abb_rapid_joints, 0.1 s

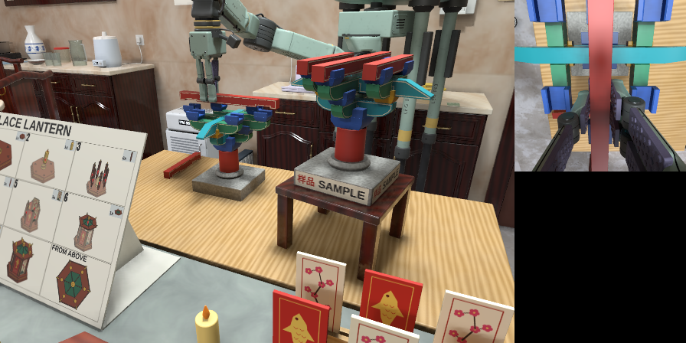R joints 42 106 -77 70 -79 108 -80, 812 -56 255, 0 0 -100, 93 37 0, 19. Torso joints 615. Base. Camera 1338 696 421, -62 -68 -39, -74 68 -2
MoveAbsJ [42.1,106.5,-76.5,70.0,-78.8,107.9,-80.0], vmax, fine, tool0;
g_MoveTo 19.4;
Set_torso [614.6];
Set_base [0.0,0.0,0.0];

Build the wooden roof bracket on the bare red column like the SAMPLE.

MoveAbsJ [42.3,106.3,-76.6,69.8,-78.9,107.7,-80.4], vmax, fine, tool0;
g_MoveTo 10.0;
